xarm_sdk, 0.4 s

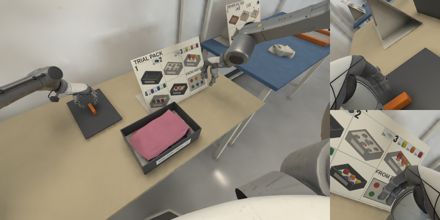R 614 -427 176, 0 0 -100, 100 -1 0, 40, tips 14 23 134, 26 79 136, 7 78 135, -11 44 71. L 763 161 66, 0 0 -100, -33 95 0, 35, tips 14 -25 134, 25 -77 135, 7 -77 136, -11 -43 71. Base. Head -20 50. Camera 129 -28 658, 60 -22 -77, -34 -94 0
right.set_servo_cartesian([613.8, -427.5, 175.9, 179.9, 0.0, 89.2])
right.set_gripper_position(326)
right.move_thumb(14.0, 22.6, 134.1)
right.move_index(25.7, 78.9, 135.8)
right.move_middle(6.9, 78.4, 135.5)
right.move_ring(-11.1, 43.7, 71.1)
left.set_servo_cartesian([762.8, 160.6, 65.5, -179.8, 0.1, -161.0])
left.set_gripper_position(289)
left.move_thumb(14.4, -25.2, 134.4)
left.move_index(25.3, -76.6, 135.4)
left.move_middle(6.9, -76.8, 135.7)
left.move_ring(-10.5, -43.1, 71.1)
base.move(0.0, 0.0, 0.0)
head.move(-20.0, 50.1)

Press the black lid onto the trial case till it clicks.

right.set_servo_cartesian([613.9, -427.4, 175.7, 180.0, 0.0, 89.2])
right.move_thumb(13.8, 22.4, 133.9)
left.set_servo_cartesian([763.0, 159.0, 34.8, -180.0, -0.2, -161.0])
left.set_gripper_position(104)
left.move_thumb(16.3, -35.1, 134.4)
left.move_index(25.4, -65.6, 135.5)
left.move_middle(6.9, -64.2, 135.8)
base.move(0.0, 0.1, 0.0)
head.move(-19.9, 50.0)
